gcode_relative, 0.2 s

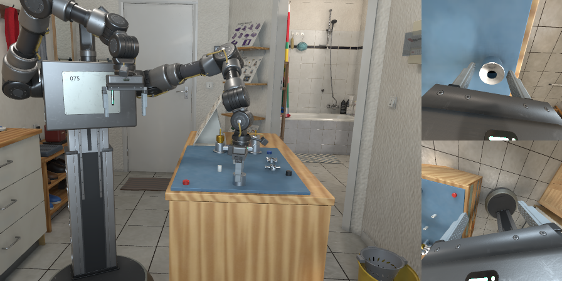R 453 61 1144, 0 0 -100, 0 -100 0, 110. L 535 457 907, 0 -1 -100, 79 -62 0, 70. Base. Camera 1547 -173 1292, -87 44 -21, 44 90 3

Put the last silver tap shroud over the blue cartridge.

T2 G91 G1 X0.3 Y0.3 Z-1.7
